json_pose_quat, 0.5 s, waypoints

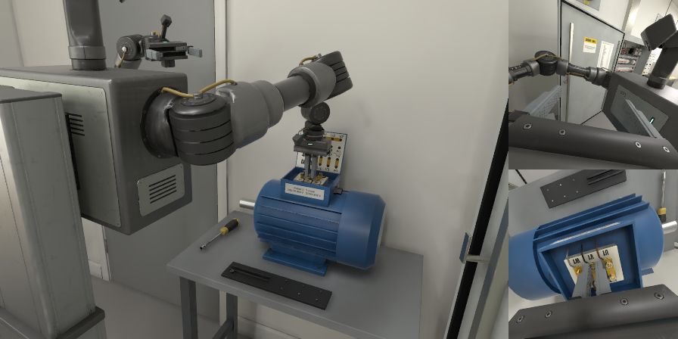R 650 -241 302, 0 0 -100, -2 100 0, 9. L 371 61 673, -46 -89 -7, -88 46 -6, 110. Base. Camera -394 -632 701, 81 47 -33, 51 -86 2
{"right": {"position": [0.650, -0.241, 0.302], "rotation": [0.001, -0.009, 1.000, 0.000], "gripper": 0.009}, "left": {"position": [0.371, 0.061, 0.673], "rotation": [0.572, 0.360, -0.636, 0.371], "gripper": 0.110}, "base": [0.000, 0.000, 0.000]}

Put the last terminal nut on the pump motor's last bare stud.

{"right": {"position": [0.641, -0.238, 0.322], "rotation": [0.010, -0.019, 1.000, 0.003], "gripper": 0.024}, "left": {"position": [0.370, 0.061, 0.673]}}
